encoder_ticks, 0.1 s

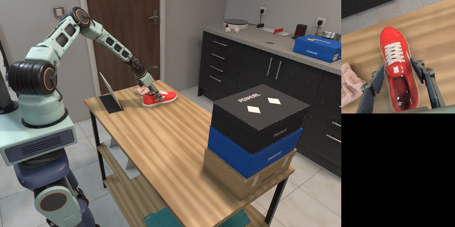R joints -52 69 -33 81 40 13 10, 662 292 56, 52 -1 -85, -3 -100 0, 68. Torso joints 452. Base. Camera -19 -844 762, 48 70 -53, 83 -56 2
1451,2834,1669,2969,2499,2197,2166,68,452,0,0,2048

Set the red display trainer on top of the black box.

1451,2834,1670,2970,2499,2196,2166,58,452,0,0,2048
